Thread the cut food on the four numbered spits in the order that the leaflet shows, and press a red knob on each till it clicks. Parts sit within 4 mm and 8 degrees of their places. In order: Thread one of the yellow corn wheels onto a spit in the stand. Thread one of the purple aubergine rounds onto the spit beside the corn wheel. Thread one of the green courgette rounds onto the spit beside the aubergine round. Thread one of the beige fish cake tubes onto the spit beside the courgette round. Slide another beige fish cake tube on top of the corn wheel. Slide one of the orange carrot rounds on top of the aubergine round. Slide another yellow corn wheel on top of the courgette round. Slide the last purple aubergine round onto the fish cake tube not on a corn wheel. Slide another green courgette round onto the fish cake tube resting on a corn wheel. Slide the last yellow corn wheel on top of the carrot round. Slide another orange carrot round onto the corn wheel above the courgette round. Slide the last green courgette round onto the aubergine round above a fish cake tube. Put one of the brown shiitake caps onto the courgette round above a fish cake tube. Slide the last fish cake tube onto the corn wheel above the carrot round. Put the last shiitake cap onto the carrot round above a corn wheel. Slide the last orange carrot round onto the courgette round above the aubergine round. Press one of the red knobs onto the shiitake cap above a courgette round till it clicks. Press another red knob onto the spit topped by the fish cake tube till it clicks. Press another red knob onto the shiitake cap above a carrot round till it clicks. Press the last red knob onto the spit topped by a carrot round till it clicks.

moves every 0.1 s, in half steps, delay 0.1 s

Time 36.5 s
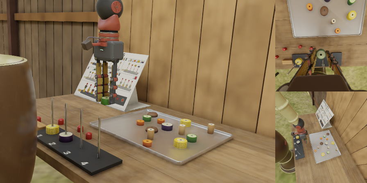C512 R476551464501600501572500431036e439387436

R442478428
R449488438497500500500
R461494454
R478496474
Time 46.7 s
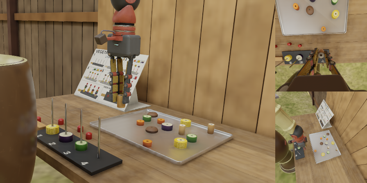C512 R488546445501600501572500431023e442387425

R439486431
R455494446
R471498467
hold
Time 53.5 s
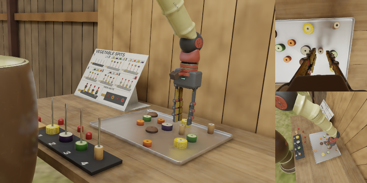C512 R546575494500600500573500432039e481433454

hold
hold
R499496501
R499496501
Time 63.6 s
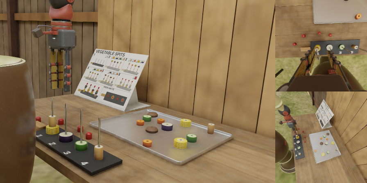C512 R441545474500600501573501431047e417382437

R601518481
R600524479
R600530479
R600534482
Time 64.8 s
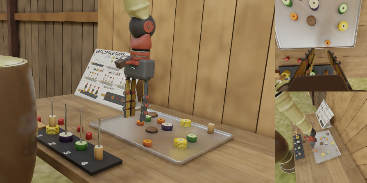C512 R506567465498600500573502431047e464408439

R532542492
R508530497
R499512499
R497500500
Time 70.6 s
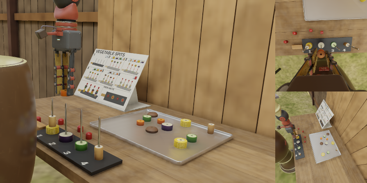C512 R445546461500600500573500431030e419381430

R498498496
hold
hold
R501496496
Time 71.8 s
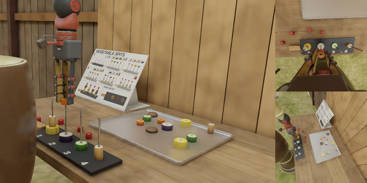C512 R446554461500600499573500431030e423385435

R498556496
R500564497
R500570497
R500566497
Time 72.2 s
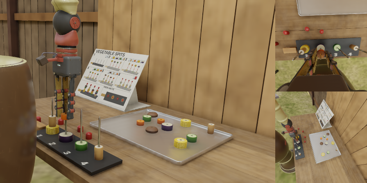C512 R446567461500600499573500431030e431394444

R500554497
R500538497
R498518496
hold
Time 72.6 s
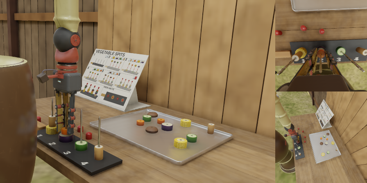C512 R446578461500600500573500431030e437406451

R500496497
hold
R500498497500500500528
hold
hold
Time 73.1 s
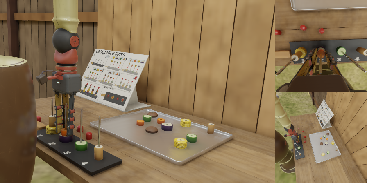C512 R446578461500600500573500431030e437406450

hold
hold
hold
hold
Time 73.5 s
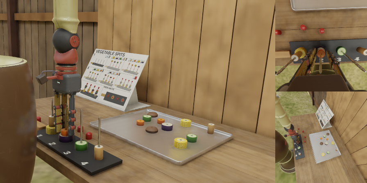C512 R446578461500600500573500431046e437406450

hold
R501494499
R500476497e496484496
R500454497
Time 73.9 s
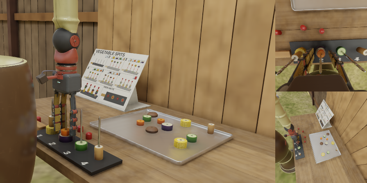C512 R446577461500600500573500431058e436404449

R500426497
R498408496
R500394497
R506396497
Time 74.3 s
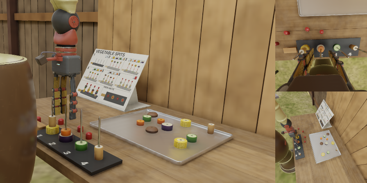C512 R445559460501600500573500431058e427389439

R533412501
R564436503
R591470504
R605498503
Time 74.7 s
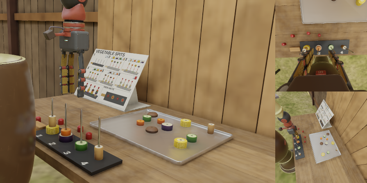C512 R454545461500600501573500431058e423381431

R609516502
R605520500
R603524499
R603528499
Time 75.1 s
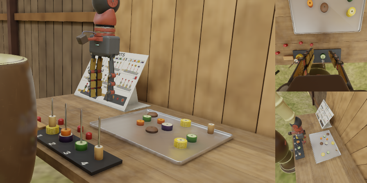C512 R479550462499600500573501431058e440388434

R602530501
R603530502
R603530502
R603530502
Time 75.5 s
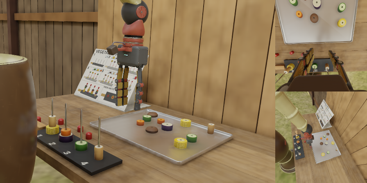C512 R499555463499600500573500431058e451395436

R602530501
R600530502
R600532502
R599532503
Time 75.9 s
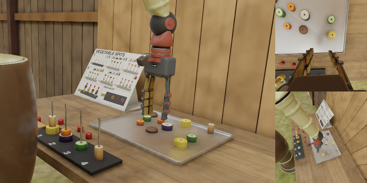C512 R520562464499600500573500431058e465406437

R592536502
R578540502
R548540502
R518536501
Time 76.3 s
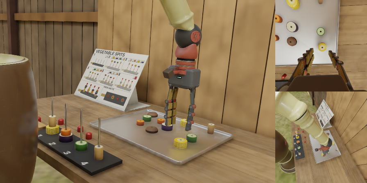C512 R540572465499600499573500431058e479421439

R503520500
hold
hold
hold
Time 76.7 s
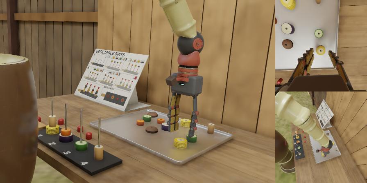C512 R540575465500600500573500431058e480424439

hold
hold
R496496502
R496496502
hold
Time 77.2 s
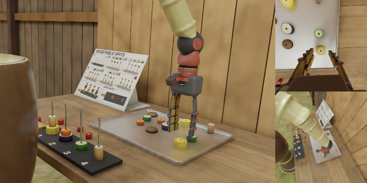C512 R540575465500600500573500431058e480424439

hold
R497508500
R496520502
R496532502
R496534502503502500500
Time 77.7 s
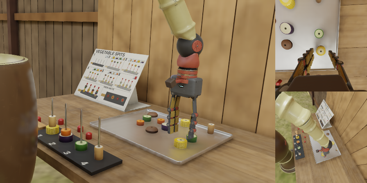C512 R540578465500600500573500431058e480425440

R497530500
R496520499500500500500
R497508500
hold
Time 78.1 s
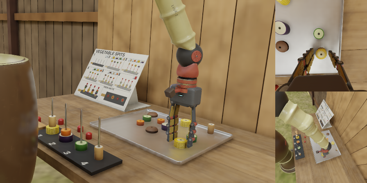C512 R540585465500600500572501431058e483431440

hold
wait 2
R496496499500500500477
hold
R497496500
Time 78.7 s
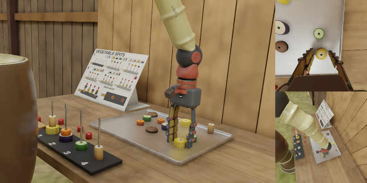C512 R540585466500600500572500431058e483431440

hold
hold
hold
hold
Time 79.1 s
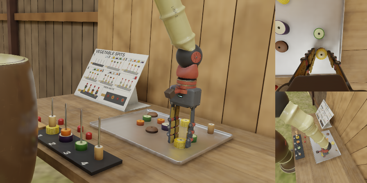C512 R540585466500600500572501431043e483431440

hold
R497494500
R497476500501500499490
R496454499
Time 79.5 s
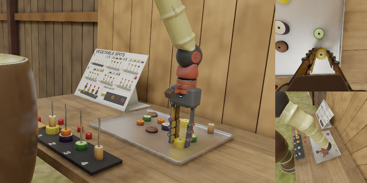C512 R540585466500600500572501431042e482430440

R489426497
R473412494
R446420487
R420438482499500501500
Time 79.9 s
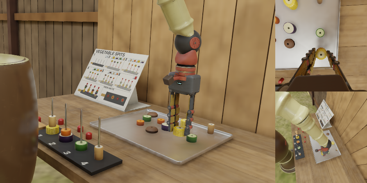C512 R538572465501600501572500431041e477420438

R405452478
R402458478
R400460477
R400460477
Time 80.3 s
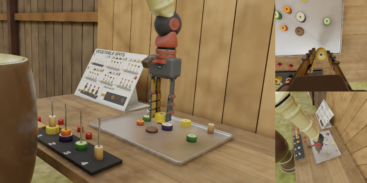C512 R520561460501600501572500431041e465405435

R399460475
R398462477
R400462477
R399462475
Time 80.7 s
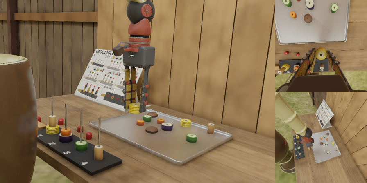C512 R499553455501600501572500431041e451393431

R399466475
R398474477
R400482477499500501500
R408488478
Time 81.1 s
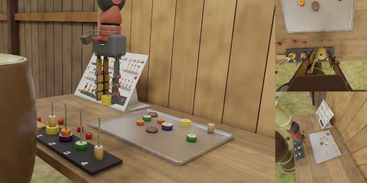C512 R475546450501600501572500431041e432383425

R429494482
R452496487
R477498492
R493498496
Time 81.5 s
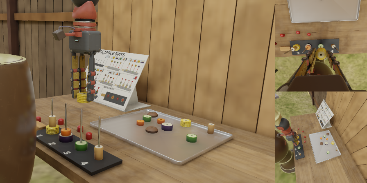C512 R462545447501600500572499431041e427380424

hold
hold
hold
hold
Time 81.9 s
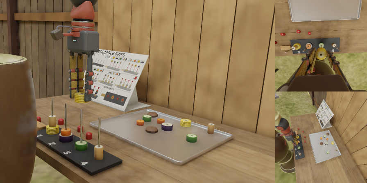C512 R461545446500600500572500431041e426380423

R498498496
hold
hold
hold
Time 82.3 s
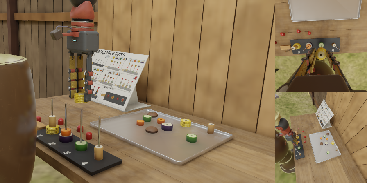C512 R461546446500600500572500431041e426380423

R500510497
R500524497
R500530497
R501526499
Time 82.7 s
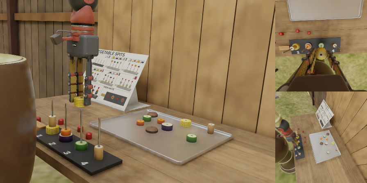C512 R461549446500600500572500431041e429382425

R498526496
R498528496
R499538499
R499550499
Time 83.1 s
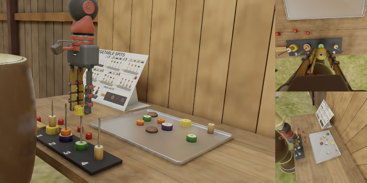C512 R461557446500600500572500431041e436388429

R499558499
R500560497
R500558497
R497554497
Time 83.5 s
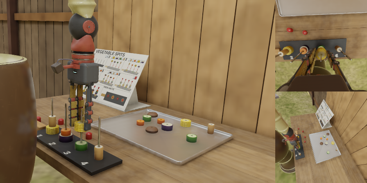C512 R461571446500600500572500431041e445399435

R497542497
R499530499
R499514499
hold
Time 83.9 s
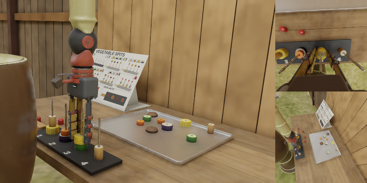C512 R461578446500600500572500431041e449405438

hold
hold
R500500497500500500518
hold
hold
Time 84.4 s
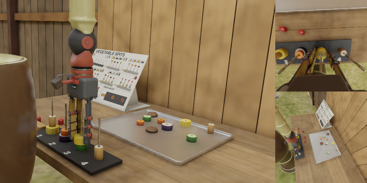C512 R461578446500600500572500431042e450405438

hold
hold
R499496499
R499492499
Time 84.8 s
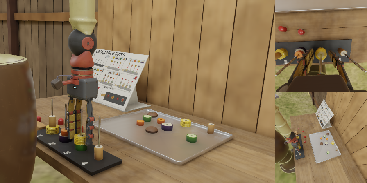C512 R461578446500600500572500431059e450406438

R499476499
R500454500
R500428500
R499408499
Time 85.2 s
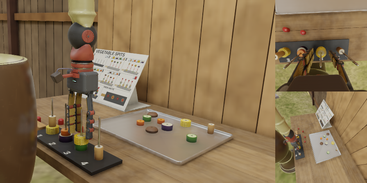C512 R461572446501600500572500431060e447401436

R499396499
R504396501
R524414518
R549440538
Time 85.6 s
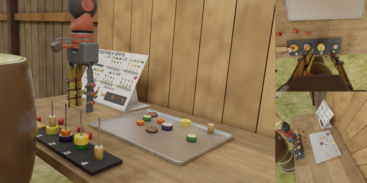C512 R462551446501600501572500431059e432385427

R568478556499498501500
R579508565499496501500
R581522566
R578524563501496501500
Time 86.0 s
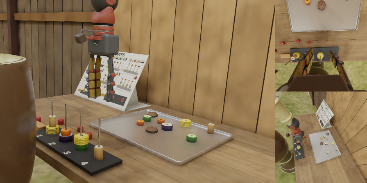C512 R479549461500600499573499432059e439387433

R575524561503496500500
R576524562503496497500
R578524563
R578526563501496499500
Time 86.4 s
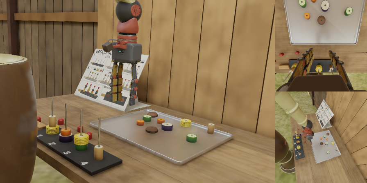C512 R495555475500600500575500434059e450397442

R579526565501496499500
R578526563501496499500
R576526565501496499500
R575526563501496499500
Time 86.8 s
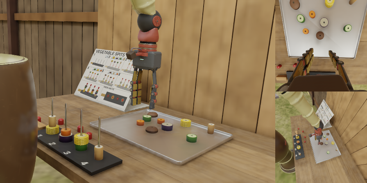C512 R510560487499600499577500436059e458405449

R576524565
R576526562503498497500
R569532558
R559536548
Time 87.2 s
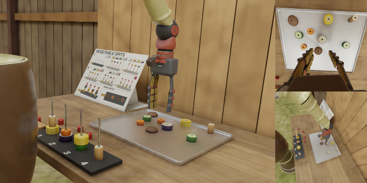C512 R528568503499600499578500438059e470423459

R537538530
R516534512
R501520501
hold
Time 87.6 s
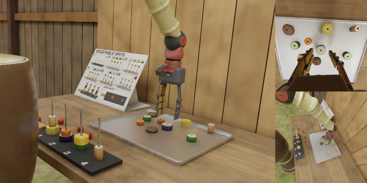C512 R533575507499600500578500438060e473431462

hold
hold
R499510499
R499522499
